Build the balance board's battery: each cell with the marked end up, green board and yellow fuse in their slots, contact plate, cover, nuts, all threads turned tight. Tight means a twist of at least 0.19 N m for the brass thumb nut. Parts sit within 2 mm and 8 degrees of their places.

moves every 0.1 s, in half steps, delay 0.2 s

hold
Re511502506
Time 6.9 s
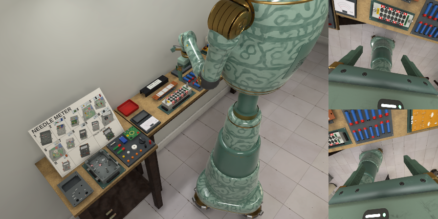C545 R583721608499600500569500572110e615675543 L518722538500600500569500572110e537674468

Re527502514
R501500498e535502518
Re522502510
hold
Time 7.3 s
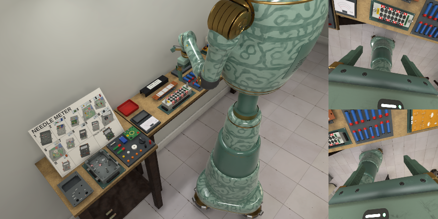C545 R583721608500600500569500572110e620675546 L518722538500600500569500572110e537674468

hold
hold
B495502499
B484506497
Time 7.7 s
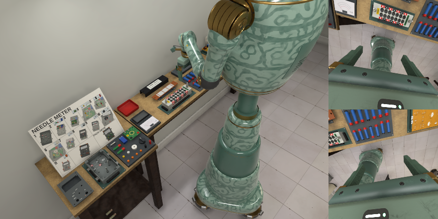C545 R583721608500600500569500572110e620676547 L518722538500600500569500572110e537674468

B472510494
B466513493
B467512494
B477508496
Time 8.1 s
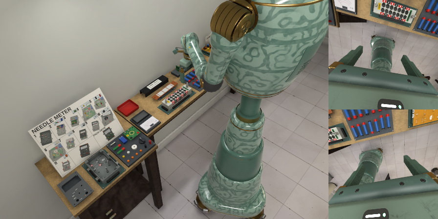C545 R588722601500600500570500572110e624676540 L522723532500600499570500571110e540674463

hold
hold
hold
hold
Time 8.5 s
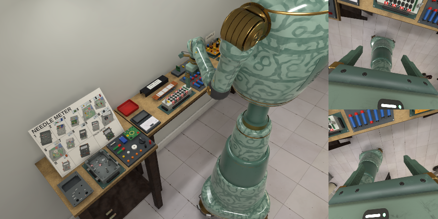C545 R593721592499600501571500571110e629676530 L527722523499600500571500571110e544674453

L505496491
hold
hold
hold
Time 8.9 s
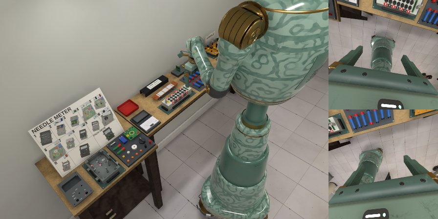C545 R593721592499600501571500571110e629676530 L527722523499600500571500571110e544674454

hold
hold
L499508463
L494518428
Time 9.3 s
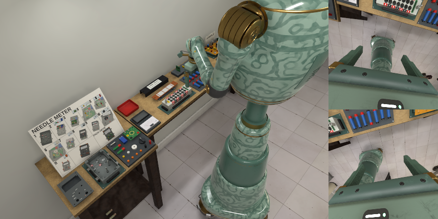C545 R593721593500600500571500571110e629676531 L527722524500600500571500571110e544674454

L488526403
L486530393
L486532389
L487532385
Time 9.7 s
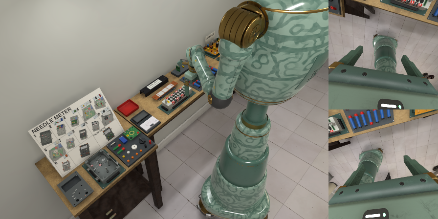C545 R593721593499600500571500571110e629676530 L525727508500600500571500571110e545676441

L488530388e482480388
L486530389
L486532386
L487532385
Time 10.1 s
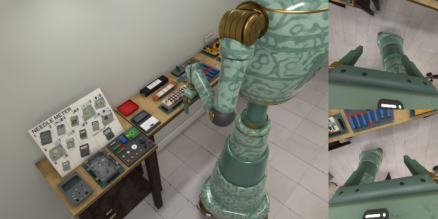C545 R593721593499600500571500571110e629676531 L523733483499600500571500571110e543674416

L486530386
L486530386
L488532388
L488530390
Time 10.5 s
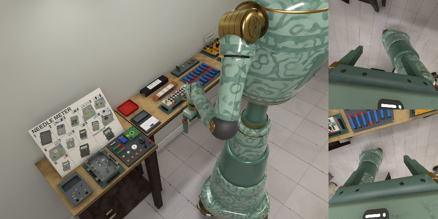C545 R593721593499600500571500571110e629676531 L520741455500600500571500571110e539661390

L490526404
L490520426
L495510458
L500502487
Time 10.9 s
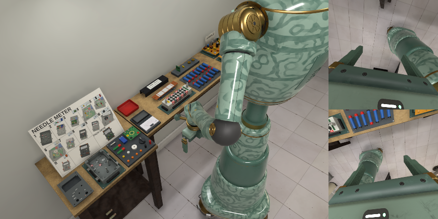C545 R593721593499600500571500571110e629676531 L518747434500600500571500570110e537650378

L500500500
hold
hold
R502498501501498498500
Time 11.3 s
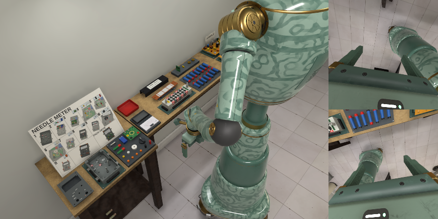C545 R593721593499600500571500571110e629676530 L518747433500600500571500570110e537649377

R501496508504494495500
R502494517508488493500
R504490527512484489500e492498509
R507484536515478481500e487496513
R505478545520470475500e489494520
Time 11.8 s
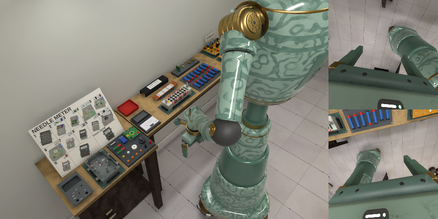C545 R593721595502600503567496574110e629675532 L518747433500600500571500571110e537650377

R505468555524466470500e490494522
R507458562526462464500e487494526
R506444572528456459500e486492530
R503428579530454450500e485488534
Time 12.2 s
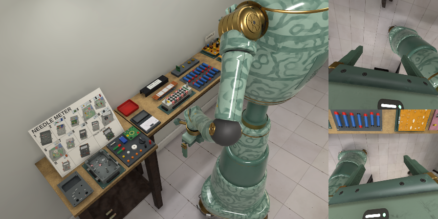C545 R594716604517596520548474584110e627674536 L518747433500600500571500571110e537650377

R498410583532452441500e483486537
R492388583535452434500e483484537
R486366581539454423500e483482540
R476342571540458415500e483480543
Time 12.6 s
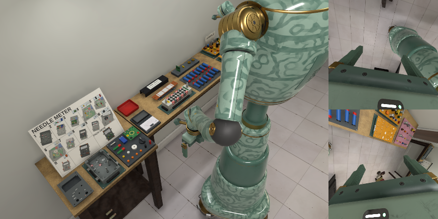C545 R594698624540574554495443582110e622671545 L518747433500600500571500571110e537650377

R465322556542466406500e484476546
R452304538546476398500e482472547
R437294511548486392500e484470549
R422288479553498389500e487468548
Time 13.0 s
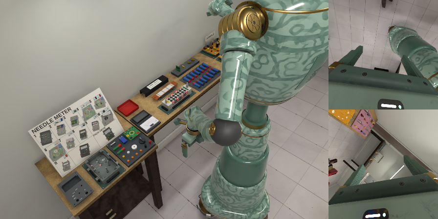C545 R589667637551527581441443557110e619667552 L518747433500600500571500571110e537650377

R409292445559514388500e487466548
R396306409568530390500e488462550
R385332375577544395500e491458549
R381370348584558406500e492456548
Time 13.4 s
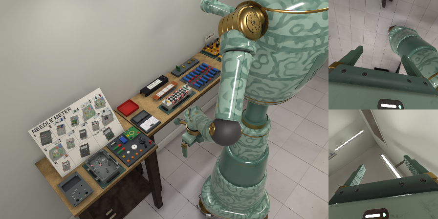C545 R572622633542453578410489542110e615660562 L518747433500600500571500571110e537650377

R379416328595568417500e495454547
R380466317605574433500e498450547
R389516316615578449500e498446547
R402562329623578471500e499444546
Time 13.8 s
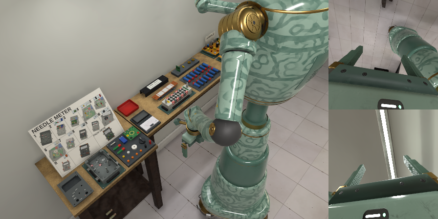C545 R544591595503400507445505583110e612648575 L518747433500600500571500571110e537650377

R419598348633570491500e496440543
R444622375638558511500e497436542
R467634404641542532500e497430539
R486640435646524551500e494424536
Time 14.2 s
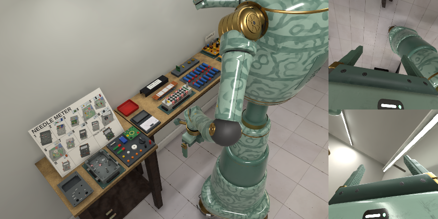C545 R524606559470433432492430571110e611636583 L518747433500600500571500571110e537650377

R502632466644504564500e494418533
R511616499639482570500e493416528
R516600528633464571500e492416522
R519580556626450570500e495414519
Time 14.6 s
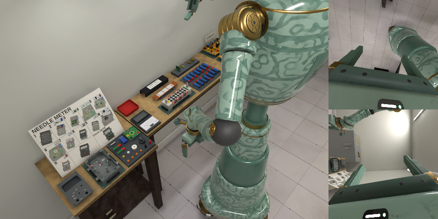C545 R521632547467503406531406486110e610624589 L518747433500600500571500571110e537650377

R518558576616440563500e499418514
R517540591608434551500e505422509
R514520601600430542500
R510502606595430532500
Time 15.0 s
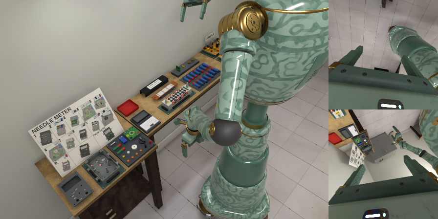C545 R524651560475574438585487450110e610603593 L518748433500600500571500571110e537650377

R509488604588432525500
R506476597580434515500
R505468589571440508500
R504462578564448503500
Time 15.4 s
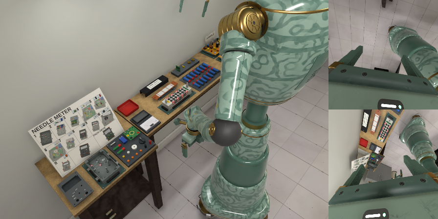C545 R526652580473594480596527498110e612592594 L518747433500600500571500571110e537650377

R503462567557454499500
R501462557550460499500
R502464545541468497500
R502470535532474495500
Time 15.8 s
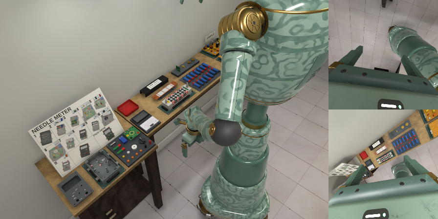C545 R526645597469594517585520549110e615582593 L518747433500600500571500571110e537650377

R501478524524482496500
R502486514515488497500
R501492506
R500496503
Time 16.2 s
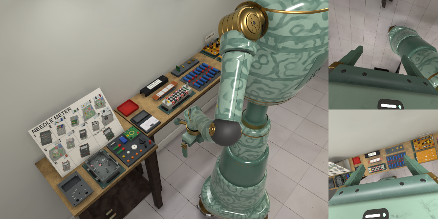C545 R526638606465588533572503569110e616577592 L518747433500600500571500571110e537650377

hold
hold
hold
R501504498 L500504500
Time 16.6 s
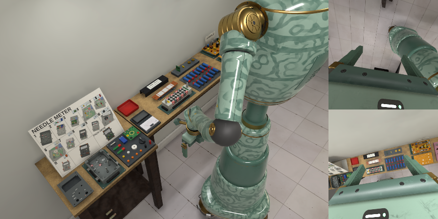C545 R526637607465587535571500571110e616576592 L518747433500600500571500571110e537650377

R501514498e502516501 L500512500e499510502
R500522500e502528501 L500522500e497522500
R500530500e500534500 L500530500e497530497
R500538500e500536500 L500538500e498538499
R500546500e500542500 L501546498e499542502
